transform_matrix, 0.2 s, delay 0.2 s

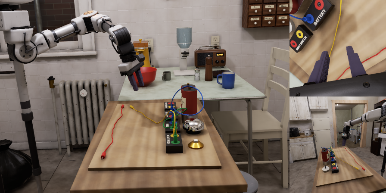R 766 -13 186, 23 17 -96, -44 -86 -26, 34. Camera 1022 -1301 496, -17 95 -26, 99 16 -4
matrix: 0.869 -0.437 0.232 0.766 -0.479 -0.861 0.174 -0.013 0.124 -0.262 -0.957 0.186; gripper: 0.034

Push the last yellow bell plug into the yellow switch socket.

matrix: 0.722 -0.690 -0.050 0.725 -0.652 -0.702 0.284 0.103 -0.231 -0.173 -0.957 0.168
